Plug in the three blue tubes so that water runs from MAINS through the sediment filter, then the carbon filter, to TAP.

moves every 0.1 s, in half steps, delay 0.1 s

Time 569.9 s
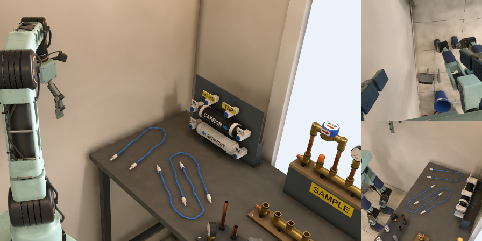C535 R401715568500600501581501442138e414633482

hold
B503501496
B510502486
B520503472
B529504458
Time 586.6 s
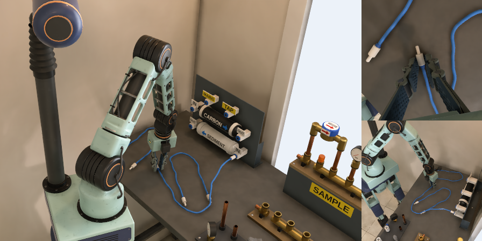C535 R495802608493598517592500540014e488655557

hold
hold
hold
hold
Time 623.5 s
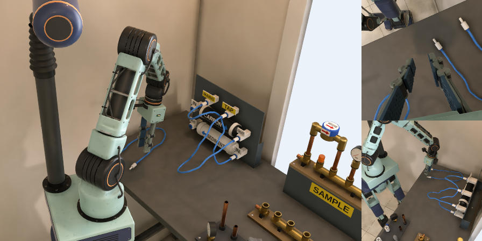C535 R480774604486598488437500578030e479646548

R469564547502456499500
R481556527503472500500
R494538508
R499520498
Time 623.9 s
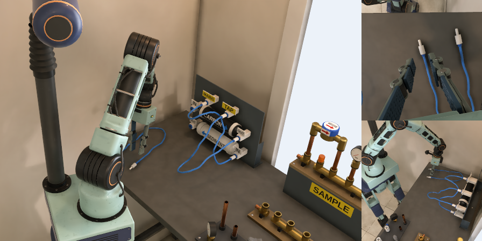C535 R474787615491598484415500552030e480656563

hold
hold
R502498499500500500500
hold
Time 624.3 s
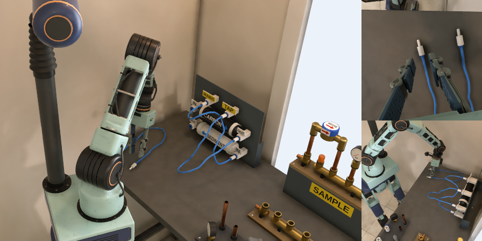C535 R473789614491598485414500551030e481657564

R499504498
R496520495e493506511
R494536492
R492546491
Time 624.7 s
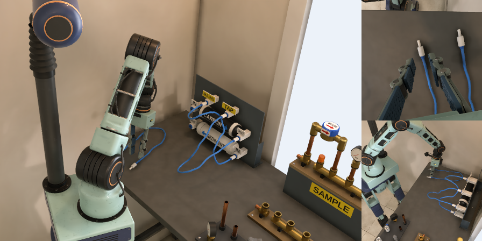C535 R473792614491598485414500551030e480659566

R494548492
R495540494
R498526494
R500512497
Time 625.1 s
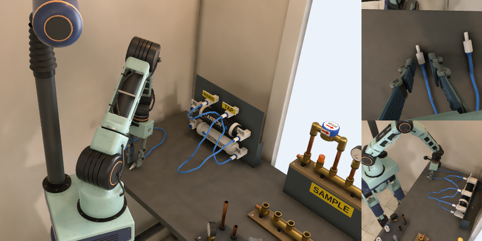C535 R472801612491598485414500551030e481663569

R500502500502500499470
hold
hold
hold
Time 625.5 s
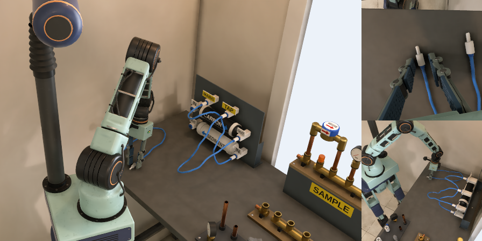C535 R472802612491599486414500551030e481663569

hold
hold
R502502499
hold
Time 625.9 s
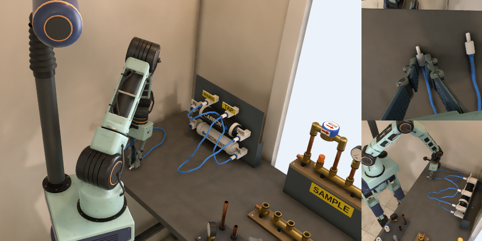C535 R471802612491599486414500551013e481663569

hold
hold
hold
hold
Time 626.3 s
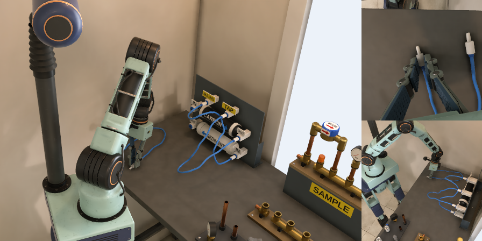C535 R472802612491599486414500551012e481663569

R500478500500502500500
R501456502498506501500
R508444509500522500500
R516450516500542500500
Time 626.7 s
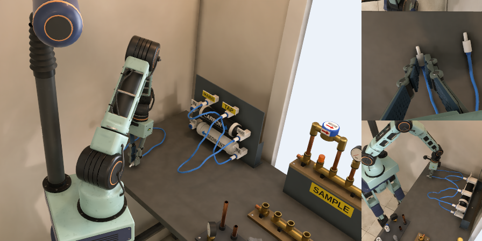C535 R472797612491599486415500553012e481660567

R521468522500558500500
R522486523500566500500e499496496
R522496523500568500500e496500501
R522496526500568500500
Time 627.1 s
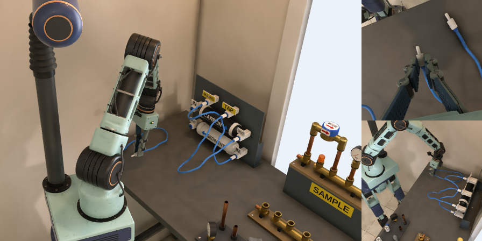C535 R476790616486598490443500582012e481657563

R523496525502568499500
R523496525502568499500
R522496523500568500500
R523496525500568500500
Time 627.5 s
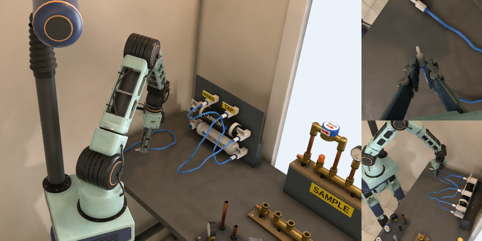C535 R481789622483598499491500600012e480657563

R523496525502568499500
R523496525502566499500e480498504
R525496523500568500500
R525494526500570500500
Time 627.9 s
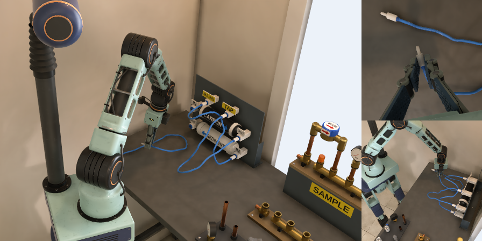C535 R486788627484598508542500591012e478656563

R523494525502570499500
R522496523500566497500
R525496523499568498500
R525496523500570500500
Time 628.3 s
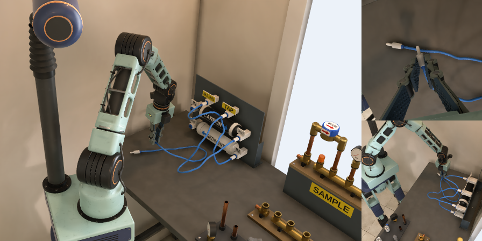C535 R491787632490598515581500558012e473656565

R525496523502568499500
R525494523502568499500e460512521
R522496523500568500500
R523496525500568500500
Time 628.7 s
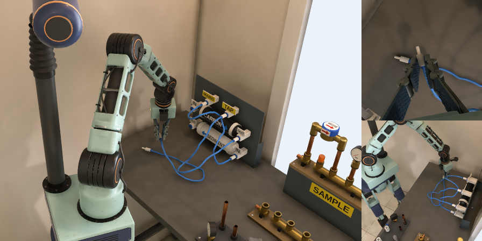C535 R497786638498598518600500509012e466658569

R525496523500570500500
R525494523500568497500
R528496527500568497500
R530498530502564499500
